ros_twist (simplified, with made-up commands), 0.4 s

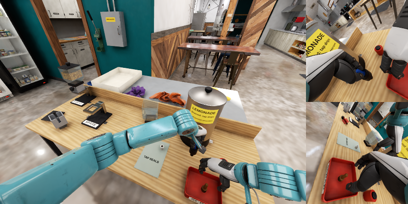R 390 -160 897, 0 1 -100, 70 72 1, 60, tips 16 9 124, 23 84 125, 6 85 126. L 508 -100 934, 0 0 -100, -77 64 0, 5, tips 16 -34 124, 25 -55 126, 6 -53 125. Base. Camera 144 19 1410, 80 18 -58, 22 -98 0

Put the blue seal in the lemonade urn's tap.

right_twist: {linear: {x: 0.175, y: -0.139, z: 0.003}, angular: {x: 0.00, y: 0.02, z: -0.70}}
right_gripper: {position: 0.060}
right_thumb: {thumb_x: 0.000, thumb_y: 0.000, thumb_z: 0.000}
right_index: {index_x: 0.000, index_y: 0.000, index_z: 0.000}
right_middle: {middle_x: 0.000, middle_y: 0.000, middle_z: 0.000}
left_twist: {linear: {x: 0.012, y: 0.075, z: 0.083}, angular: {x: 0.00, y: 0.00, z: 0.00}}
left_gripper: {position: 0.037}
left_thumb: {thumb_x: 0.000, thumb_y: 0.034, thumb_z: 0.000}
left_index: {index_x: 0.001, index_y: -0.048, index_z: -0.004}
left_middle: {middle_x: 0.000, middle_y: -0.051, middle_z: 0.001}
cmd_vel: {linear: {x: 0.000, y: 0.000}, angular: {z: 0.000}}
